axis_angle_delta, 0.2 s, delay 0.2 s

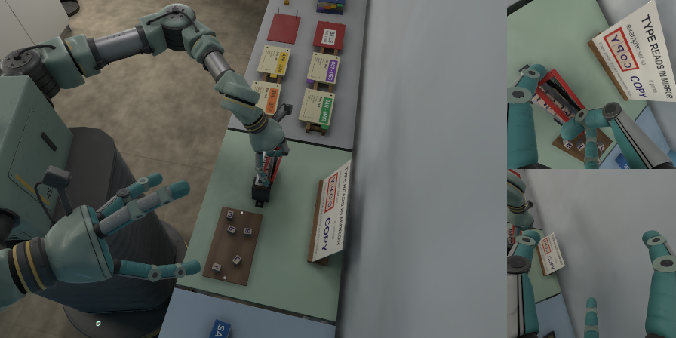R 430 -219 528, 88 43 -20, 47 -82 32, 142, tips 0 -82 147, 71 41 147, -71 41 147. L 638 86 154, 47 -18 -86, 80 -31 51, 103, tips 0 -29 102, 65 -38 148, -64 -38 148. Camera 527 -412 959, 3 51 -86, 100 -6 0

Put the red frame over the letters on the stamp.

right position: 0.1 0.0 0.0; rotation: -0.69 0.01 -0.72 0.1
left position: -1.8 1.1 -1.0; rotation: 0.02 0.12 0.99 4.8; gripper: 8.8; thumb: 0.0 0.1 -0.1; index: -0.3 0.0 0.0; middle: 0.3 0.1 0.0
